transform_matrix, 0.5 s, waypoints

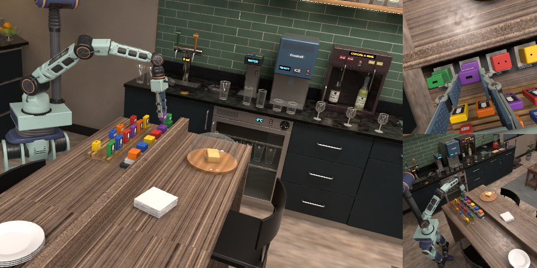R 423 536 155, 15 11 -98, 63 -78 0, 39. Base. Camera 2030 -442 842, -73 57 -39, 57 81 12
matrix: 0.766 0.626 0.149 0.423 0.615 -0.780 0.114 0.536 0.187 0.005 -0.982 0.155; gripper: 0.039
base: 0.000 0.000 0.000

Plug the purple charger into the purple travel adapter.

matrix: 0.766 0.626 0.149 0.424 0.615 -0.780 0.113 0.536 0.187 0.005 -0.982 0.141; gripper: 0.000
